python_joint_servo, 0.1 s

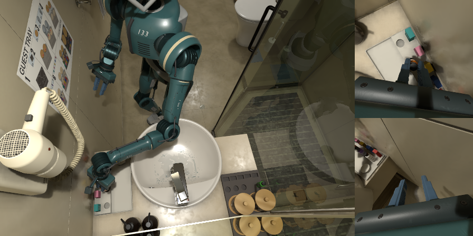R joints 13 13 -51 137 -9 -103 38, 369 -41 982, 66 14 -74, 20 -98 0, 35. L joints 42 29 -22 72 28 -83 26, 619 352 914, 38 10 -92, 28 -96 1, 18. Torso joints 464. Base. Camera 458 641 1912, -29 -30 -91, -76 64 3
right.servo_j([0.232, 0.219, -0.884, 2.388, -0.165, -1.789, 0.670])
right.gripper.move(0.035)
left.servo_j([0.730, 0.499, -0.392, 1.251, 0.482, -1.456, 0.446])
left.gripper.move(0.018)
torso.move(0.464)
base.move(0.000, 0.000, 0.000)

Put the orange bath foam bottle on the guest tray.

right.servo_j([0.232, 0.219, -0.885, 2.389, -0.166, -1.790, 0.670])
left.servo_j([0.689, 0.557, -0.353, 1.422, 0.517, -1.572, 0.478])
left.gripper.move(0.012)
